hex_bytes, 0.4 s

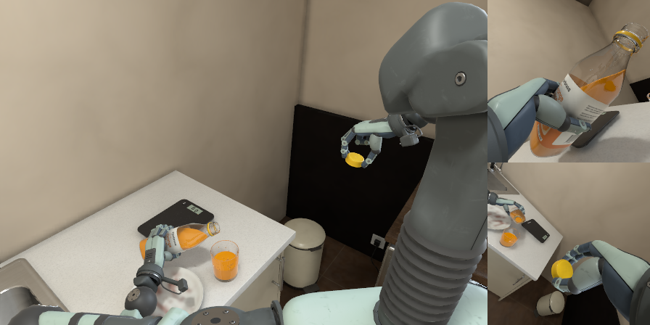R 258 377 655, -19 98 7, -72 -19 67, 34, tips 13 15 104, 20 61 106, 5 62 105, -8 36 47. L -201 652 667, 30 47 83, 30 77 -55, 59, tips 14 -2 105, 17 -74 106, 3 -74 105, -11 -74 103. Camera 764, 0 51 86, 100 0 0

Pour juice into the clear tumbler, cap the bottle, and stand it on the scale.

800800800800800800C2F80080080080080080080080080080080080080080080080080080070F800800800800800800800800800800800800
